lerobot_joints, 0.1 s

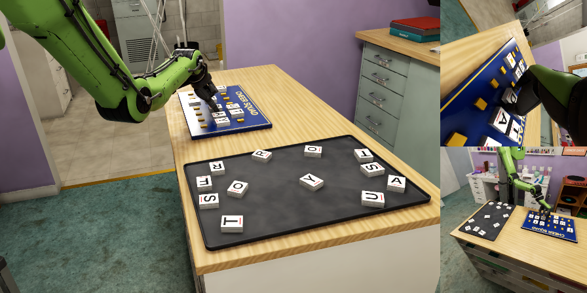R joints 27 0 68 -49 -43, 666 -187 919, 26 -42 -87, 84 54 -1, 15, tips 16 26 124, 16 67 125, 7 45 63, -10 43 56. Torso joints 850. Base. Camera -300 -601 1344, 81 34 -48, 35 -93 -7
{"j1.pos": 26.7, "j2.pos": 0.5, "j3.pos": 68.1, "j4.pos": -49.2, "j5.pos": -42.7, "grip.pos": 16, "thumb_x.pos": 16.4, "thumb_y.pos": 25.9, "thumb_z.pos": 124.1, "index_x.pos": 15.8, "index_y.pos": 67.4, "index_z.pos": 125.2, "middle_x.pos": 6.5, "middle_y.pos": 44.6, "middle_z.pos": 62.9, "ring_x.pos": -10.3, "ring_y.pos": 43.4, "ring_z.pos": 55.7, "t1.pos": 849.8, "forward.pos": 0.0, "left.pos": 0.0, "turn_left.pos": 0.0}

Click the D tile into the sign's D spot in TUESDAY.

{"j1.pos": 26.7, "j2.pos": 0.5, "j3.pos": 67.1, "j4.pos": -48.2, "j5.pos": -42.7, "grip.pos": 14, "thumb_x.pos": 16.4, "thumb_y.pos": 24.9, "thumb_z.pos": 124.1, "index_x.pos": 15.8, "index_y.pos": 68.4, "index_z.pos": 125.2, "middle_x.pos": 6.6, "middle_y.pos": 44.7, "middle_z.pos": 62.9, "ring_x.pos": -10.3, "ring_y.pos": 43.5, "ring_z.pos": 55.6, "t1.pos": 849.8, "forward.pos": 0.0, "left.pos": 0.0, "turn_left.pos": 0.0}
